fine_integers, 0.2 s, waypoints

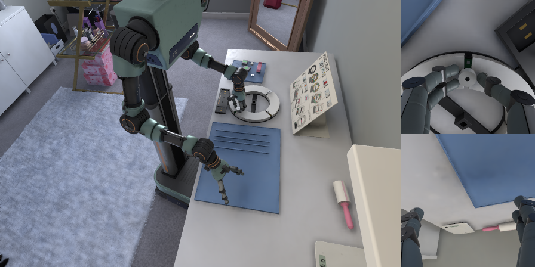R 470 -290 137, 55 0 -83, 0 100 0, 126, tips 0 -75 146, 12 74 147, -12 74 147. L 277 244 45, 0 0 -100, -88 47 0, 25, tips 0 21 146, 12 -21 147, -12 -20 146. Base. Camera 653 -770 1121, -35 53 -77, 88 46 -8
47011,-29028,13677,-19,25574,-18,12610,0,-7492,14557,1151,7368,14672,-1152,7368,14672,27728,24416,4459,-16128,26940,27,2483,0,2140,14577,1151,-2083,14706,-1152,-2023,14644,0,0,0

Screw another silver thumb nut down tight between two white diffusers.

47022,-29046,13668,-21,25565,-24,12610,0,-7487,14559,1152,7360,14675,-1151,7360,14675,27741,24319,4395,-22173,22245,45,2445,0,2137,14573,1152,-2052,14710,-1151,-1983,14634,-5,14,-1
